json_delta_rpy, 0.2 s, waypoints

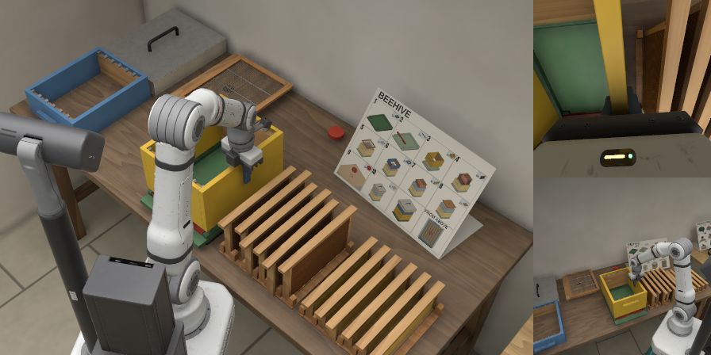R 455 -83 149, -1 -2 -100, -53 -85 2, 16. Base. Camera -817 -396 1552, 67 13 -73, 19 -98 0

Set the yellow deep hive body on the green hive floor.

{"arm": {"position": {"x": -0.6, "y": 1.5, "z": -5.2}, "rotation": {"roll": 2.4, "pitch": -1.6, "yaw": -0.2}, "grip": 0.00}}
